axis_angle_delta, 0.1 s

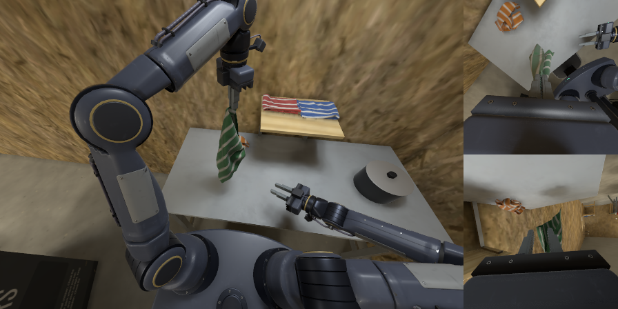R 363 -137 174, 49 80 -34, -85 52 0, 27. L 467 63 502, -1 1 -100, -74 -67 0, 3. Base. Head 8 52. Camera 47 9 790, 61 9 -79, 14 -99 0

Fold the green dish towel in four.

right position: 0.0 0.0 0.0
left position: 0.0 0.0 -0.1; rotation: 0.01 0.01 1.00 6.5; gripper: 0.0
base: 0.0 0.0 0.0
head: -0.1 0.0
